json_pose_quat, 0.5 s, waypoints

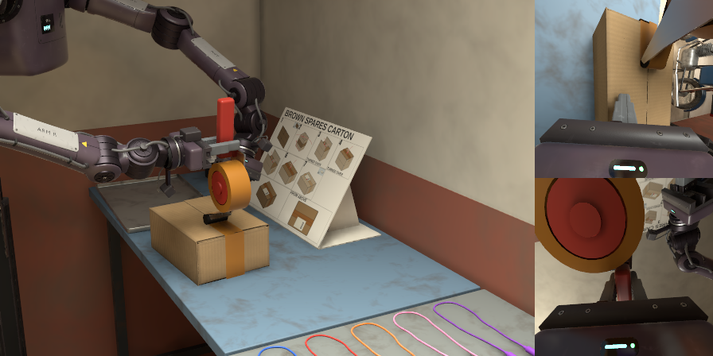R 553 -117 1123, 80 59 2, -59 80 13, 22. L 522 24 939, -22 -52 -83, -75 -45 48, 0. Base. Camera 777 -1608 1511, -9 95 -30, 100 9 -1
{"right": {"position": [0.553, -0.117, 1.123], "rotation": [0.660, -0.174, 0.680, 0.268], "gripper": 0.022}, "left": {"position": [0.522, 0.024, 0.939], "rotation": [0.295, 0.853, -0.431, 0.022], "gripper": 0.000}, "base": [0.000, 0.000, 0.000]}

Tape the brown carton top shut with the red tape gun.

{"right": {"position": [0.494, -0.036, 1.128], "rotation": [0.683, -0.234, 0.660, 0.208], "gripper": 0.000}, "left": {"position": [0.522, 0.026, 0.931], "rotation": [0.290, 0.854, -0.430, 0.022]}, "base": [0.001, 0.000, 0.000]}
